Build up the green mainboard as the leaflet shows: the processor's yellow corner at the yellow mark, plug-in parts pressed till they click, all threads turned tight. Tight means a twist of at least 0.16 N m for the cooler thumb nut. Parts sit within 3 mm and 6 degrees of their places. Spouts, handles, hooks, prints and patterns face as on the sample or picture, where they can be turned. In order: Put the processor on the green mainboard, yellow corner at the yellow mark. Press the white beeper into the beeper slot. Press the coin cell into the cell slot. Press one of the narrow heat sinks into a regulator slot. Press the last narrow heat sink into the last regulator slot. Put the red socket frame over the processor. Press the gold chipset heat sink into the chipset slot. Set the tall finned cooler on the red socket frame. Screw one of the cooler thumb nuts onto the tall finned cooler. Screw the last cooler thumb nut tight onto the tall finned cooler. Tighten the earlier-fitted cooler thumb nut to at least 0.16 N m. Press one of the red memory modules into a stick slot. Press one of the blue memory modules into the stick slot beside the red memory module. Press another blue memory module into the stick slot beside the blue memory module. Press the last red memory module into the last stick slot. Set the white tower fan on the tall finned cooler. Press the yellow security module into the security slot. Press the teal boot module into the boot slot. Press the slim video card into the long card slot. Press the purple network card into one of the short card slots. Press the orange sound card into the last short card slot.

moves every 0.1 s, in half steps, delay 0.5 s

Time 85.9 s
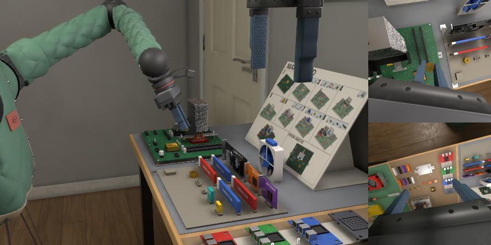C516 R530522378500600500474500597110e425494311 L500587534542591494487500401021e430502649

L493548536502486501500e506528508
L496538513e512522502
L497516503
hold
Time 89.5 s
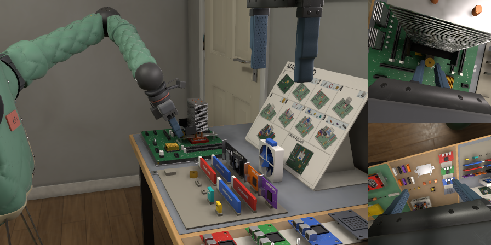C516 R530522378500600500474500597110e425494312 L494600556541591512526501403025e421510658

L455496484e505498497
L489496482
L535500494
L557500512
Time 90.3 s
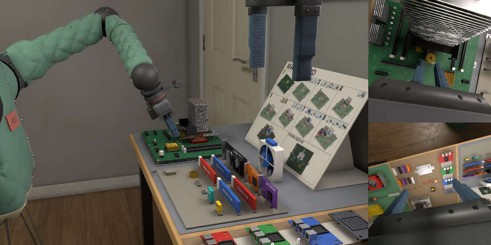C516 R530521378500600500474500597110e425494312 L492599555542590511526500403024e420510658

L455498484
L490498484
L535498494
L557498512e523504486
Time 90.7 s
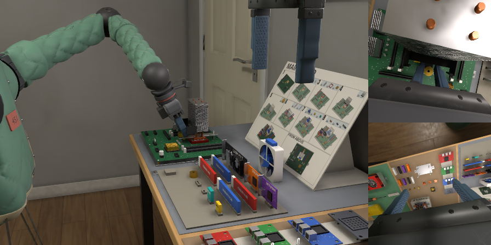C516 R531522377500600500474500597110e425494312 L499600558541591511526500403024e421511658

L544498520e505504497
L507498517
L465498505
L441496494
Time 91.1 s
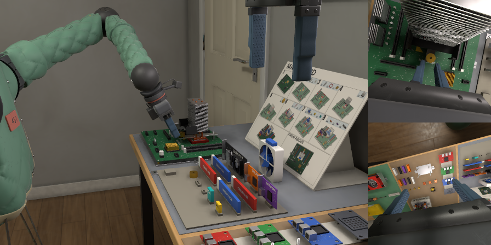C516 R530521378500600500474500597110e425494312 L492600555541590511526500403024e421510658

L455496484e508500494
L489498482e524490484
L533498494
L555498513
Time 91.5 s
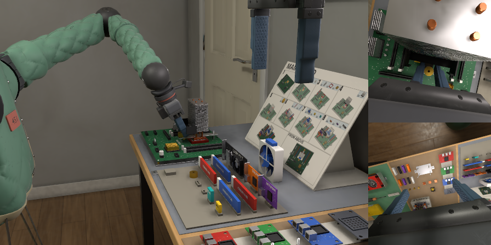C516 R530522377500600500474500597110e425494312 L499600558541591511526500403025e421511658

L546498521
L509498518
L464496507e482502511
L442498492e489498507
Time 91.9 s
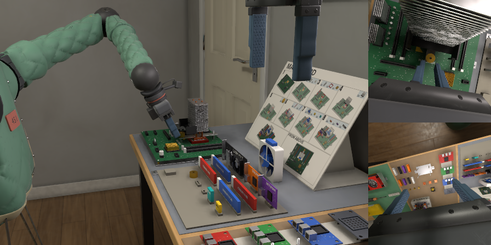C516 R530521378500600500474500597110e425494311 L492600555541590511525500403024e421510658

L451498482
L488498484
L535498496
L557498512e521502488
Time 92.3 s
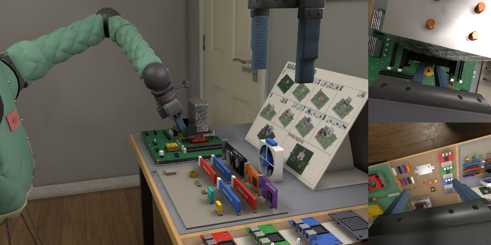C516 R530522377500600500474500597110e425494312 L499600558541591511526500403024e421511658

L544498520e505504497
L505498516e489504509
L462496507e481506513
L441496494e486504510
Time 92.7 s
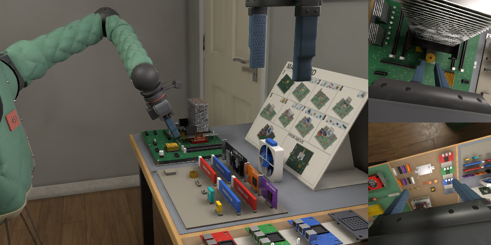C516 R530521378500600500474500597110e425494311 L492600555541590511526500403024e421510658

L453498483e508500496
L491498482
L533498494
L555498511
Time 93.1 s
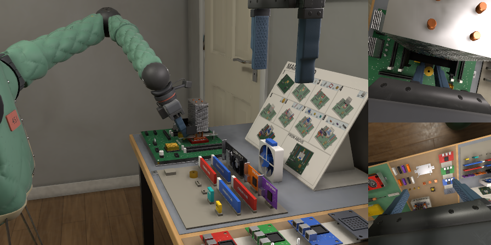C516 R530522377500600500474500597110e425494312 L499600558541591511526500403025e421510658

L544498520e505508497
L507498519e490506505
L463498505e482504511
L442496492e487500508
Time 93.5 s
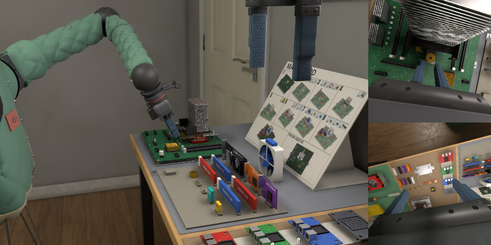C516 R530521378500600500474500597110e425494311 L492600555541590511526500403024e421510658

L453496483
L489496482
L535500496
L553500511
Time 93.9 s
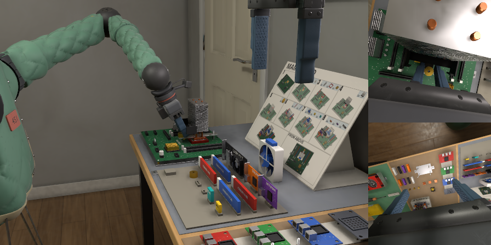C516 R530522377500600500474500597110e425494312 L499600558541591511526501403025e421511658

L532498510e511504493
L495498503e497500501
hold
L487496500
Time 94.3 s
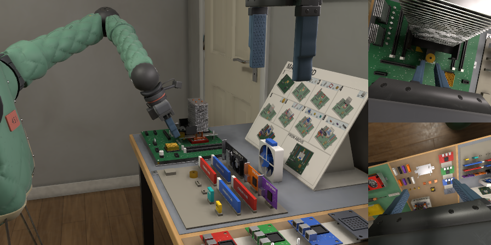C516 R530521378500600500474500597110e425494312 L492600555541590511526500403024e421510658

hold
hold
L499498502500500500510
hold
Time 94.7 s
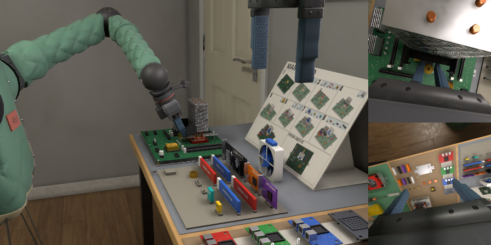C516 R531522378500600500474500597110e426494312 L498600557541591511526501403024e422510657

hold
hold
L497492501
L497470501
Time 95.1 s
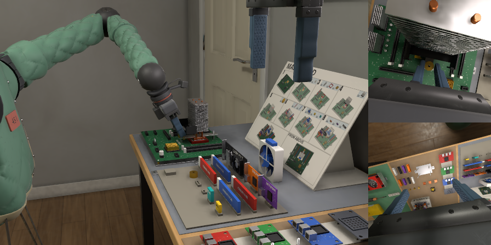C516 R530522377500600500474500597110e425494311 L497600557541590511526500403024e421510658

L499444497499500502500
L500420487498500506500e495458488
L501410471496500511500e508448475
L503422444494500519500e537450455
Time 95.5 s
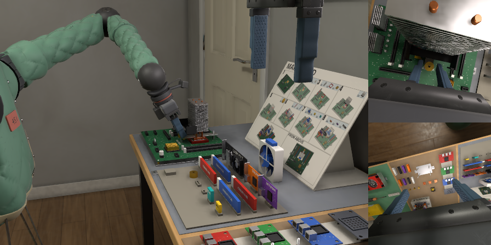C516 R530522378500600500474500597110e425494312 L497600557541591511526500403034e421510658

L508444421491500529500
L510476409492500533500
L509502406491500535500
L507522412491500535500e591516430
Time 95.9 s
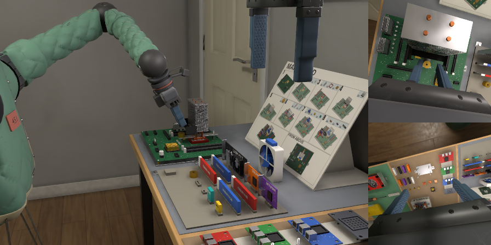C516 R530522378500600500474500597110e425494311 L497588555539592510526500403034e419506657

L505528418488500536500e587526431
L503532417488500536500
L503534417489500534500
L506536416491500535500
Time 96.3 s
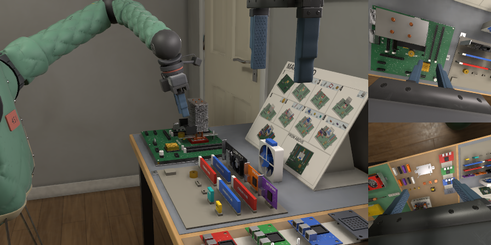C516 R530522377500600500474500597110e425494312 L499579538519598505526500403034e430497646

L507538412491500535500
L510538411490500532500
L507538412490500530500
L505536432493500523500
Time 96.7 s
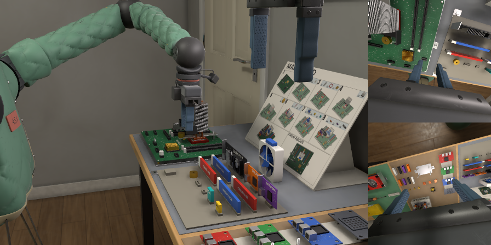C516 R530522378500600500474500597110e425494312 L501585520493600498526500403034e447501633

L503530457495500515500
L500516481
hold
hold
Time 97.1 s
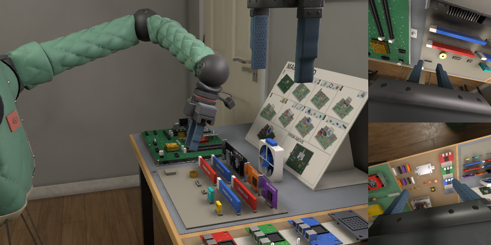C516 R530522377500600500474500597110e425494312 L503593501468594492526500403034e463512618

hold
L499512502e507508492
L497526503
L497530503
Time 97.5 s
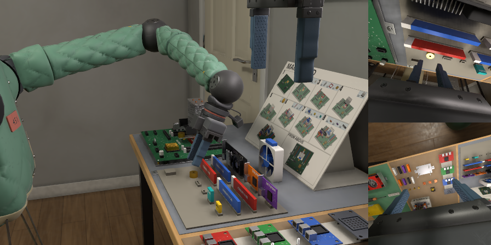C516 R530522378500600500474500597110e425494312 L504599493459591489526500403034e471521609

L495526503
L497522501
L497520501
L497510501
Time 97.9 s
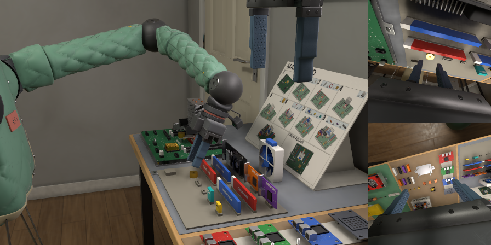C516 R530522377500600500474500597110e425494312 L504601493459591489526500403034e471521609

hold
L497498501
hold
L497498501500500500466
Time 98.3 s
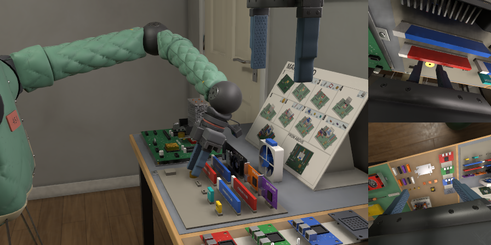C516 R530522378500600500474500597110e425494312 L504607493459591489526500403034e472524609

hold
hold
hold
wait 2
L497492501
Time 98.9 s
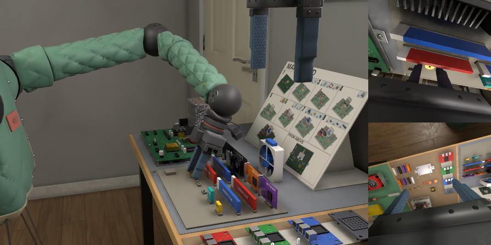C516 R530522378500600500474500597110e425494312 L503608493459591489526500403034e472525609

L499470504
L499444508
L504420527
L511406545
L515408566
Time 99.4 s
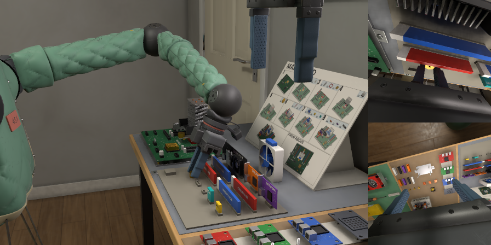C516 R530522378500600500474500597110e425494312 L503608493459591489526500403022e472525609

L517418577
L519428584e464472541
L522432589
L521436591
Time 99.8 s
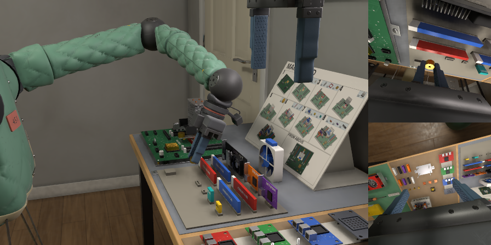C516 R530522377500600500474500597110e425494312 L504596497460591489526500403022e470520611

L522438595
L521442593
L522444595
L525454600
